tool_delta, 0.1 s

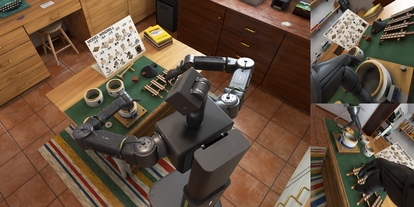R 67 1064 966, 0 100 0, -99 0 16, 23, tips 12 21 105, 20 57 106, 5 58 106, -8 34 55, -18 33 49. L -213 1115 844, 0 100 1, 29 1 -96, 81, tips 13 18 99, 18 -97 100, 3 -97 101, -11 -97 98, -24 -95 80. Base. Camera 1226, -3 80 60, 100 3 0

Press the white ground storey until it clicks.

R500500500500500500499t500500500i500500500l500500500 L499492505500500500500t500501499i500500500m500500500r500501500l500499500 B500500500
